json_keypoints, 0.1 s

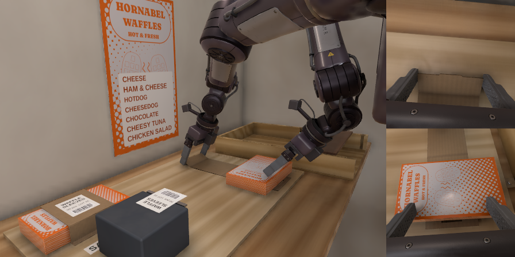R 378 -90 62, 67 11 -74, 17 -99 0, 110. L 661 -40 29, 40 7 -91, 16 -99 0, 99. Base. Camera 28 528 324, 73 -65 -23, -67 -74 -3
{"right": {"points": [297.6, -103.5, 150.7, 366.7, -26.1, 62.1, 388.5, -153.9, 62.4]}, "left": {"points": [613.2, -48.4, 138.6, 671.0, -99.0, 28.8, 651.5, 18.8, 29.2]}, "base": [0.0, 0.0, 0.000]}

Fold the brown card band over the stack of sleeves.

{"right": {"points": [297.4, -103.3, 143.6, 366.8, -25.5, 55.6, 388.7, -153.3, 55.5]}, "left": {"points": [613.1, -48.1, 139.0, 670.8, -97.9, 29.1, 651.5, 18.5, 29.5]}}
